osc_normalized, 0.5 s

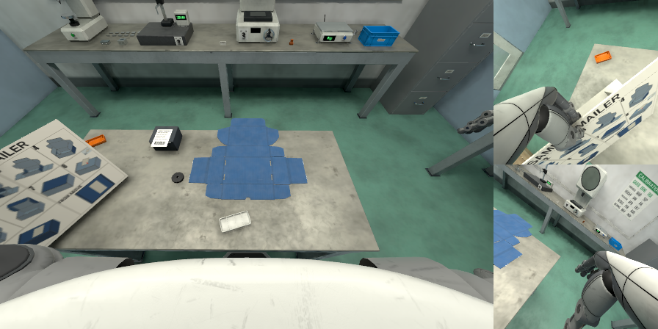R 370 -562 380, 0 0 -100, 100 0 0, 104, tips 9 -10 133, 25 112 135, 7 113 135, -11 113 131. L 376 745 279, -27 -43 -86, -47 -73 50, 0, tips 17 -43 133, 25 -56 134, 9 -56 134, -11 -55 130. Base. Head 0 56. Camera 123 1 677, 56 0 -83, 0 -100 0

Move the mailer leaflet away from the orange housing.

[0.000, 0.000, 0.000, 0.000, 0.000, 0.000, -1.00, 0.000, 0.000, 0.000, 0.000, 0.000, 0.000, 0.000, 0.000, 0.000, 0.000, 0.000, 0.000, -0.039, 0.199, -0.004, 0.006, 0.007, 0.473, 1.00, 0.000, 0.000, 0.000, 0.003, -0.006, 0.000, 0.002, -0.007, 0.007, 0.000, 0.000, 0.000, 0.000, 0.000, 0.000, 0.000, 0.000]
